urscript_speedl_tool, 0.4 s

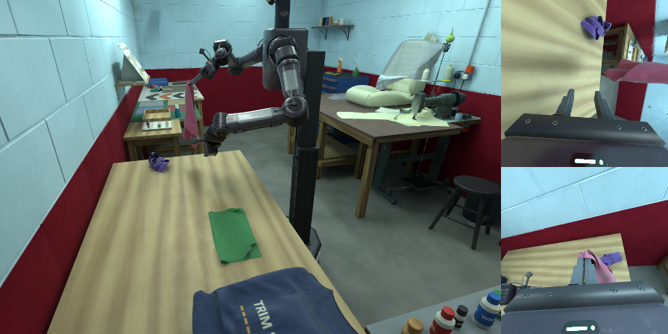R -297 208 1473, -70 55 -45, -39 24 89, 2. L -215 489 1244, -37 63 69, -14 -77 62, 38. Base. Camera 1463, 0 42 91, 100 0 0

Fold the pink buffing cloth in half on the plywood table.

speedl(in_tool([0.000, 0.000, 0.000, 0.00, 0.00, 0.00]), a=5) # right
rq_move(251) # right
speedl(in_tool([-0.016, 0.008, 0.002, -0.13, -0.04, -0.51]), a=5) # left
rq_move(167) # left
set_base([0.000, 0.000, 0.000])
